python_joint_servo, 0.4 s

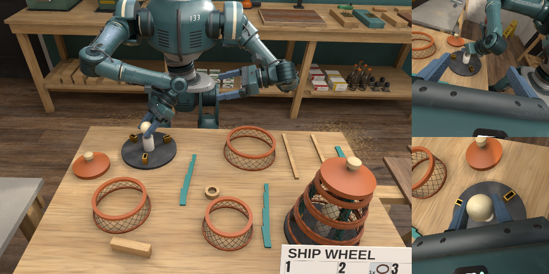R joints 84 13 -105 104 -124 115 147, 445 -110 104, 41 -59 -69, -83 -56 -1, 44. L joints 37 44 -15 102 -58 86 -49, 425 162 283, -9 -95 -30, -99 7 8, 110. Torso joints 485. Base. Camera 1286 109 766, -77 1 -63, -1 100 2
right.servo_j([1.472, 0.220, -1.829, 1.807, -2.166, 2.008, 2.563])
right.gripper.move(0.044)
left.servo_j([0.645, 0.775, -0.260, 1.777, -1.013, 1.501, -0.852])
left.gripper.move(0.110)
torso.move(0.485)
base.move(0.000, 0.000, 0.000)

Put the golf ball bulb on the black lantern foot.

right.servo_j([1.473, 0.227, -1.829, 1.806, -2.164, 2.010, 2.565])
right.gripper.move(0.062)
left.servo_j([0.643, 0.775, -0.258, 1.777, -1.012, 1.501, -0.853])
